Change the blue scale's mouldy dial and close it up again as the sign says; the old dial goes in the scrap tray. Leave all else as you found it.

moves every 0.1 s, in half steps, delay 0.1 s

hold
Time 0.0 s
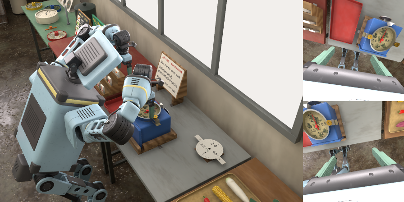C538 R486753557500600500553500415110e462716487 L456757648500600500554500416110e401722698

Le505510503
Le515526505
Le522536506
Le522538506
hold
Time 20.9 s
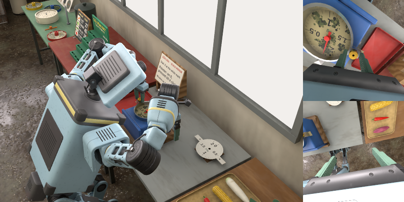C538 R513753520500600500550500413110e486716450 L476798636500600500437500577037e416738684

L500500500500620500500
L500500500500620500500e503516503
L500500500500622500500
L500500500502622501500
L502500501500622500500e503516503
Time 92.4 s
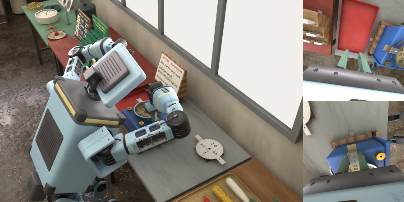C538 R500802595500600500413500450025e523743522 L449783673500600500549500413030e382757696

R500450500e491468496
R500458500
R499474502
hold
hold
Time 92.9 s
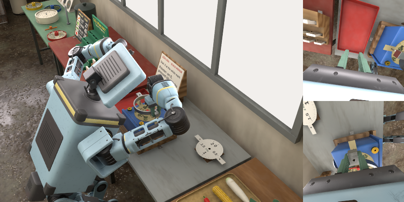C538 R500792595500600500413500450025e521737521 L449783672500600500549500413030e382757696

hold
R508500480
R519500456
R533500427
R543500403
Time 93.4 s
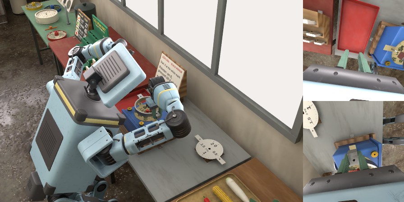C538 R502792589500600500413500450025e522738516 L449783673500600500549500413030e382757696

R549500388e504514380
R550500385e494516378
R551500383e485520375
R553500383e477526380
R553504383e468530385
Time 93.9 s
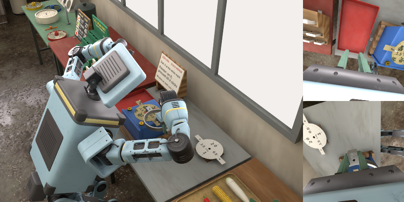C538 R516792559500600500413500450025e523742485 L449783673500600500549500413030e382757696

R550516386e462538389
R541546402e462542408
R533580425
R521608450500500500500
R512620472
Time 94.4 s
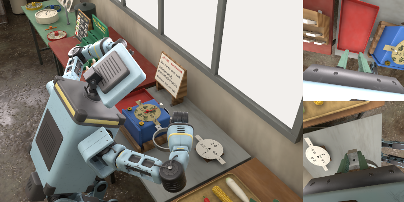C538 R527804533500600500413500450025e513753459 L449783672500600500549500413030e382757696

R505624483
R504622486e498534495
R503612488e500530500
R504596491e504524506
R500570494
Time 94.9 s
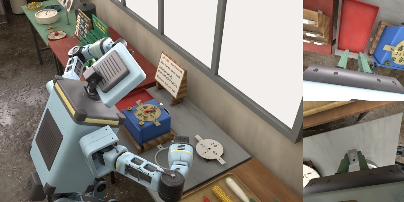C538 R528836529500600500413499450025e512764455 L449783672500600500549500413030e382756696

R501544498
R499522502
R499514502
hold
hold
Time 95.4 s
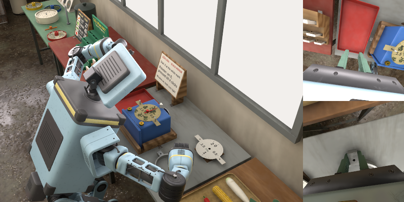C538 R528846528500600500414500450025e513767456 L449783672500600500549500413030e382757696

hold
R500502500500502500516
hold
hold
hold
R500496500 L502500496
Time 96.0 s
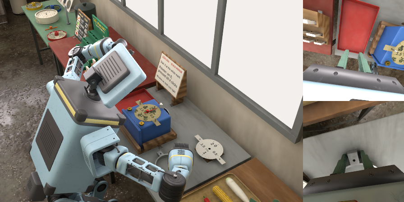C538 R528846528500600500413500451041e513767456 L449783673500600500549500413030e382757696

R500480500 L512504481e516492498
R499458502503498499460 L526508459e532482496
R498430510507492499460 L546512431e559480494
R491408522512484496468 L563516407e590482488
R483398545525468493500 L571516393
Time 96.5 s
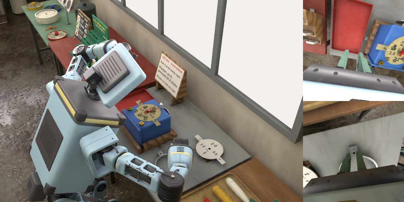C538 R528834530501600503415503447010e512765454 L456785662500600500549500413030e389754696

R475398565534456491500 L573518387
R467402575539450490500 L573520387
R462406581541448489500 L573518387e615494448
R458416589541448489500 L572518391e608490439
R451426597543448490500 L568518399e596492436
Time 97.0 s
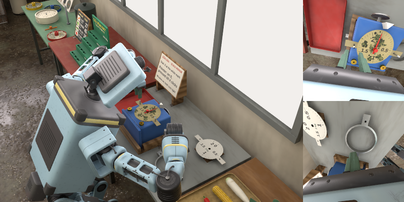C538 R520808549501593536445531422000e509760451 L476790632500600501549501413030e420752686

R446438603543448490500e522488531 L555512421
R440450607541448489500e530488543 L536510446
R437458610541450489500 L518506473
R436468607541452489500 L505506493
R440480603541452491500
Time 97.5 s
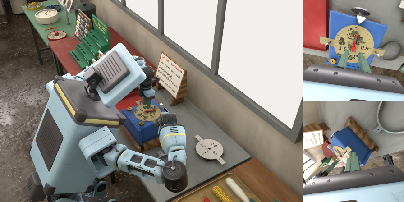C538 R502793579483572567492567426000e518758465 L486793616500600501550501413030e438750673

R443494595538454492500 L501502503
R448512587534458492500e531534571
R453522576532462492500 L500502500
R463524558526472494500
R474520541519480497500
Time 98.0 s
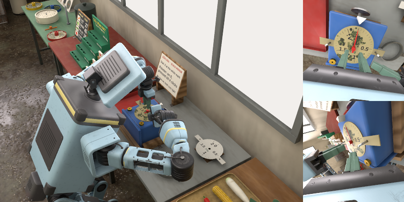C538 R490794600462554575520584450000e525765481 L487794616500600500549500413030e437750674

R487510521510490498500
R495504507
R500502500500500500500
hold
hold
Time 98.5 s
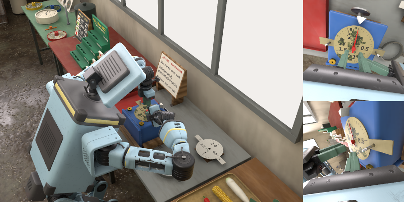C538 R487796604457550576524587457000e526770486 L486794616500600500549500413030e437751674

R500512500 L502514501
R498524499 L502528501
R500528500 L502540501
R500524500 L502540501
R500520500 L500532500
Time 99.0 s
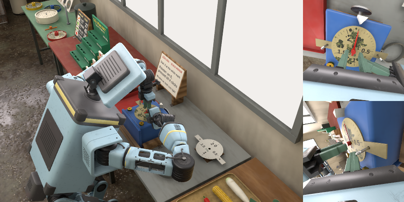C538 R487802604457550576524587457000e525773486 L487801616500600500549500413030e438755674

R500514500 L500520500500500500470
R500510500 L499510502
R500508500 L500504500
R500510500
hold
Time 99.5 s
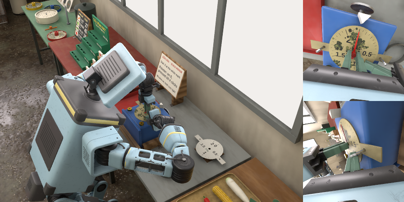C538 R487803604457549576525587457000e525774486 L487804616500600501549500413014e438756674

hold
R500512500
R500516500 L500498500
L500496500
R500518500 L500492500
Re502494505 L500486500
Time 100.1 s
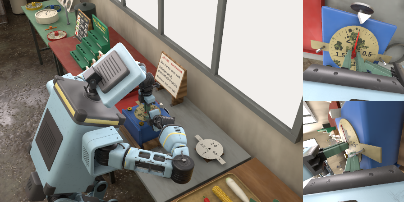C538 R487803604457548576524588458000e525775486 L487804616500600501549501413014e438756674

L500480500
L500474500
L502480501
L504480502
L501482503
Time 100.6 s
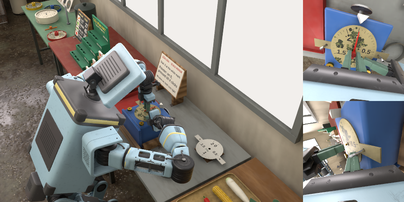C538 R487803604457548577524588459000e525774486 L487800616500600500549500413014e438754674

L499486502
L499490502
L502494501
hold
hold
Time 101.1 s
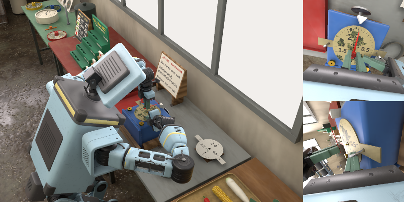C538 R487803604457548577524588459000e525774486 L487796616500600500549500413014e438753674

hold
hold
hold
L503502503
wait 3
R500496496 L507502520500518500500
R502472490 L512502544500540500500
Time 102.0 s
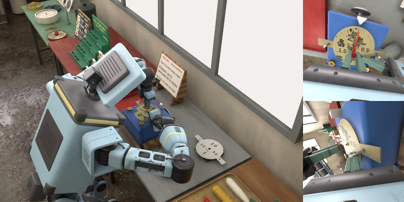C538 R487803604457548577524588459000e525774486 L487796617500600500549500413014e438753674

R506440481 L515502569500560500500
R512422470496502498540 L518504581500574500500
R541440443485518494540 L520506586500582500500e470508524
R569472418476536490537 L519512579502578501500
R590494403470548489500e461452408 L513530553503550499500
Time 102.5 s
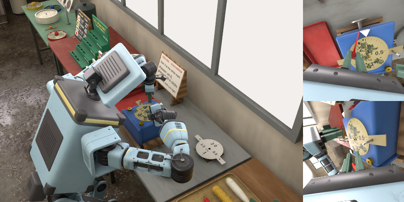C538 R491790596462554576523584452019e524766478 L491797634500600500496500400014e431756680

R598510405467550491500e461464423 L504544521500518500500
R611524416464552493500e470478446 L501540507500504500500
R615538431464552498500e484488476 L501524503
R625552446462552502500e500494500
R624560457464550504500e512494522 L500502500
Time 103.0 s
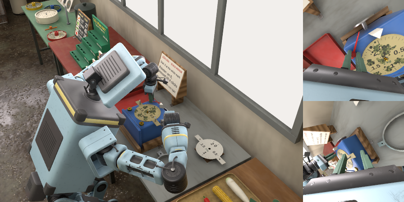C538 R519793573500577564499564423041e515757460 L493805642500600500473500404014e428760682

R624564463465550507500
R622564467466550509500
R621566466469550513500
R619564465470550515500
R616562466471550518500
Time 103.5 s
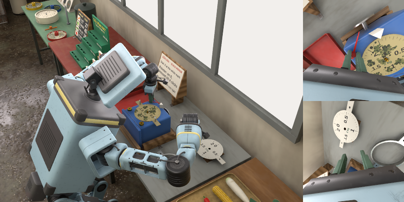C538 R551808562516593534457537418041e520757469 L493805642500600500473500404014e428761682

R611560468473548519500
R596554473477542519500
R584548476482536516500
R575542482487532516500
R563536485489526515500
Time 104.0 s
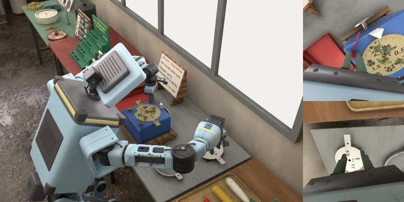C538 R578822554508599507422510438041e526761489 L493805642500600500473500404014e428760682

R545528491492520510500
R524520495496510505500 L500502500
R506512500
R499506502
R499504502
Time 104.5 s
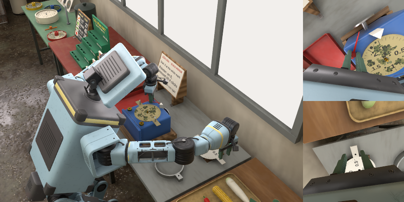C538 R588828551500600500413500450041e528765503 L493805642500600500474500404014e428760682

hold
hold
hold
L500502500500500500510
hold
hold
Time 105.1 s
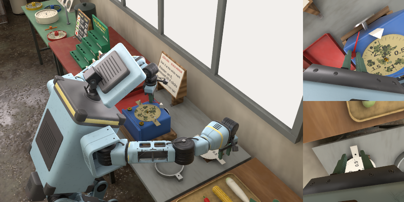C538 R588829551500600500413500450041e528765503 L493805642500600500473500404015e428761682

hold
L500496500
L500480500
L498460499500496500518
L492446499500484500500
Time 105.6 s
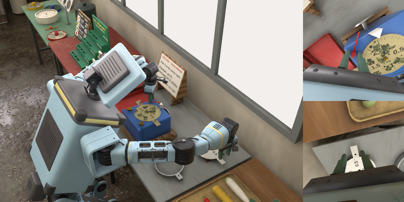C538 R588829551500600500413500450041e528765503 L493803642500600500474500404024e428760682

L485444500500466500500
L482460501500438500500
L480484500500416500500
L477496499500406500500e483490510
L474498500498404499500e480490511
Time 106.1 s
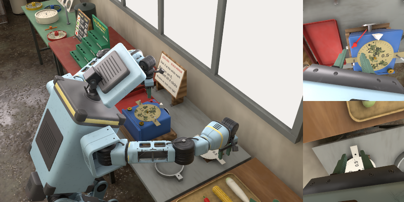C538 R588829551500600500413500450041e528765503 L488793642500600501533500406042e425754683

L472500499498404499500e476488512
L471500501500404500500
L472498499500404500500
L472498499498404499500
L472500499498406499500
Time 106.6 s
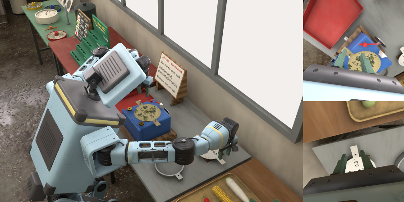C538 R588829551500600500413500450041e528765503 L481793641501600501591500458042e421752686

L473500502499404502500e479490509
L474500500499408502500e477482508
L477500499498416499500
L483498499498436499500
R500502500 L488502502500458500500
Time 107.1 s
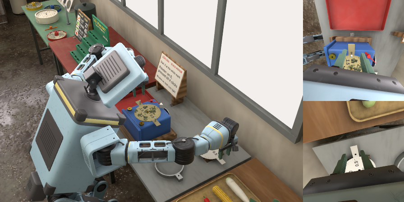C538 R588829551500600500413500450041e528765503 L474793641500600500593500537042e415749688

L494502500500480500500
L498504499
L500504500
hold
hold
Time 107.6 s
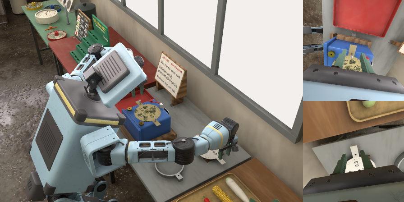C538 R588829551500600500413500450041e528765503 L473793641500600500587500549042e413749689

hold
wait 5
L499516497
L499534497
L501550498500498500500
L501554498
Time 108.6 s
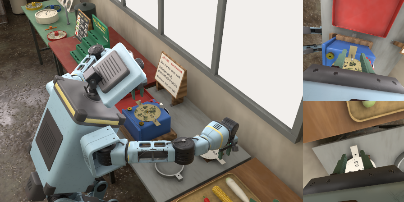C538 R588829551500600500413500450041e528765503 L473800641500600500587500550042e414752689

L499544497
L498528499
L500512500
hold
hold
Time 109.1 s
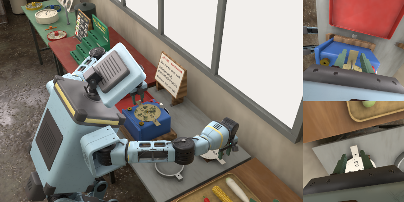C538 R588829551500600500413500450041e528765503 L473807641500600500587500550042e414756690

L500500500500500500477
hold
hold
hold
L500498500
L500490500500500500492
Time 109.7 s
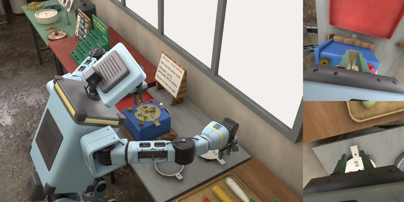C538 R588829551500600500413500450041e528765503 L473807641500600500587500550025e414756690

L500480500
L500468500
L500456500e500474496
L500454500e500474496
L500462500e502480494
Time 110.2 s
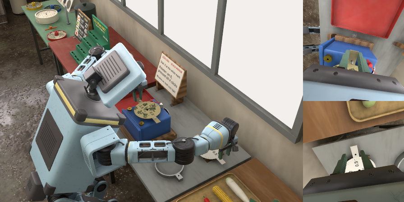C538 R588829551500600500413500450041e528765503 L473800641500600500587500550025e414752689

L500478500e502488496
hold
L500500500
L500500500500500500500
L499500502500498500500
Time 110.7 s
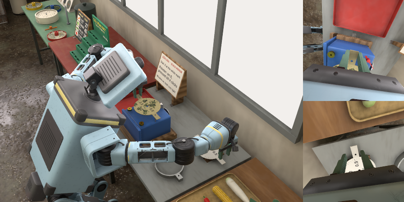C538 R588829551500600500413500450041e528765503 L473795641500600500587500550025e414749689

L491500507500486500500
L478500517500472500500
L460500529500452500500
L446500540498432499500
L438498545498422499500
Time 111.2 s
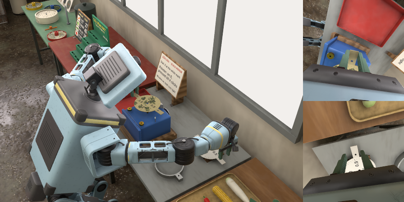C538 R588829551500600500413500450041e528765503 L467795645500600500570500572025e408750691

L435498547500418500500e416502519
L435500547500418500500e417502513
L435500547499418502500e416508510
L438504545499418502500e420512505
L441508543500418500500e421516502
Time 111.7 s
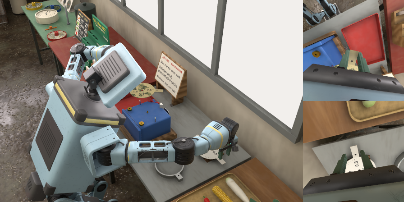C538 R588829551500600500413500450041e528765503 L449795658500600500501500600025e386751695

L447524539500426500500e425520499
L454546533500440500500
L471580523500464500500
L486610512
L496626505
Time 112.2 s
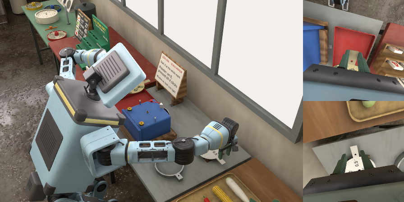C538 R588829551500600500413500450041e528765503 L438808666500600500450500587025e367758695

L500626500
L501618498e507524503
L500602500
L502578501
L500552500
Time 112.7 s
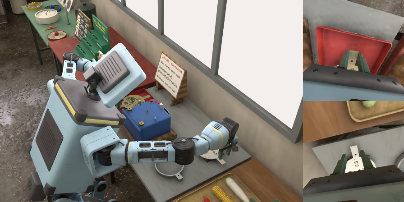C538 R588829551500600500413500450041e528765503 L437841666499600500451500587025e369767696

L500530500
L500516500
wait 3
L500498500
hold
hold
L500498500500500500517
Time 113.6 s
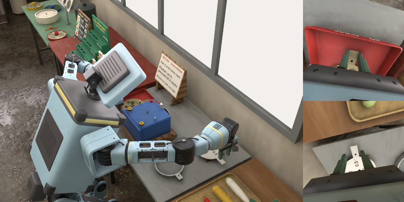C538 R588829551500600500413500450041e528765503 L437845666500600500451500587025e370769696

hold
hold
hold
R500502500 L500496500
R498516499 L500480500
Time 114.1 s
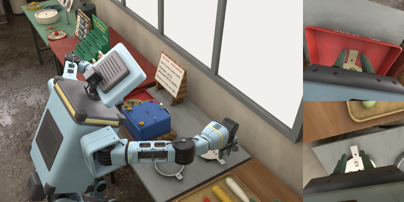C538 R588829551500600500413500450041e528765503 L437845666500600500451500587042e370769696

R497532497 L502460501500502500482
R497548497 L506440500500514500500
R497554497 L509428499500534500500
R498542499 L515436500500562500500
R500526500500502500477e500504506 L520452500502586501500e516480502
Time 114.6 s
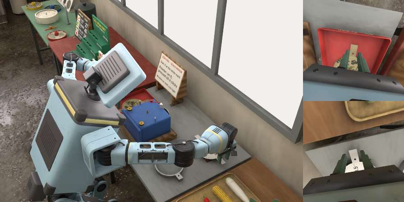C538 R588838550500600500413500450041e528770503 L438833666500600500462500592024e368766696

R500512500e500498504 L522462500502596501500e523480503
L522462500500598500500e519486501
L523462501500598500500e521486502
L524464499500600500500e523484501
R500500500500500500492 L523462501502600501500
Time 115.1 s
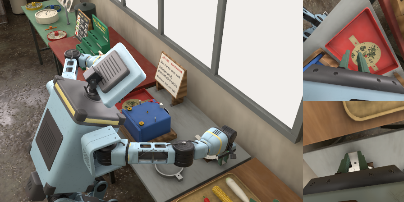C538 R588841550500600500413500451025e528770504 L444821666500600500544500590024e373761696

R500498500 L523460501502600501500
R500490500 L522462498499598502500
R500478500 L524462499499600502500
R500466500 L523462501500600500500e523482497
R500460500 L523462501500600500500e522482498
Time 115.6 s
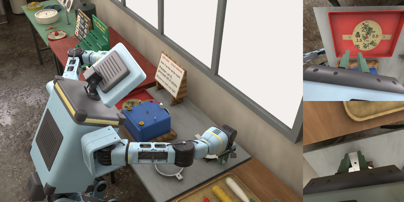C538 R588838550500600500413500451025e528768503 L451810666500600500600500509024e381757696

R500472500 L523462501502600501500e527486498
L522464498502598501500e522486498
L523464501500598500500e523484497
L523462501500600500500
L524460499500600500500
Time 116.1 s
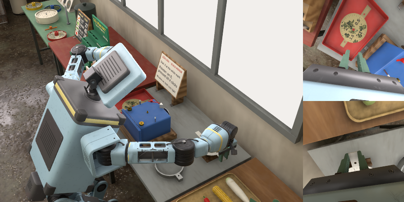C538 R588834550500600500413500451025e528767502 L457801667500600500575500433024e386754696

L522462498502600501500
L522464500502596501500e524484495
L522466500500588500500
L515474500500570500500
L511482500500548500500
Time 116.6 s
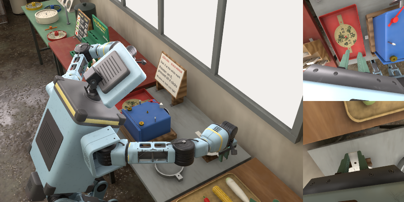C538 R588834550500600500413500451025e528767502 L463791667500600500495500400024e393751695

L506492500502524501500
hold
L500500500500500500500
hold
R499496502
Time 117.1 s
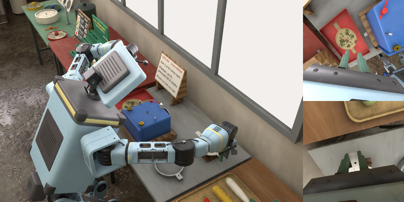C538 R588834550500600500413500451025e528767502 L464788666500600500473500404024e395750694

R494480504
R486456507
R476422510
R469396513
R464384518
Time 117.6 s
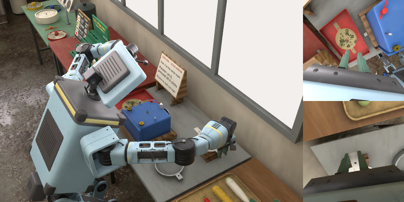C538 R584822552501600500413501451025e528759498 L464788666500600500473500404024e395750694

R458382522499498502500
R440394529
R422414537e490454487
R403446546e490462487
R390476551
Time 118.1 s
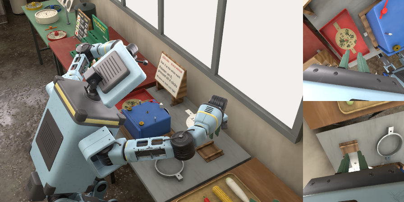C538 R568794560501600500413501450025e525746495 L464788667500600500474500404024e395750694

R383498553
R382502555
R381504556501500503500
R380504558e499484534
R383504557
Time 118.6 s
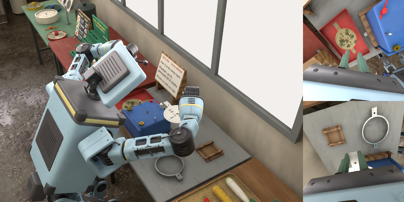C538 R540793573501600500413501450025e525744497 L464788666500600500474500404024e395750694

R382504555
R384504554
R395502549499500502500
R418502540e490482550
R443502526
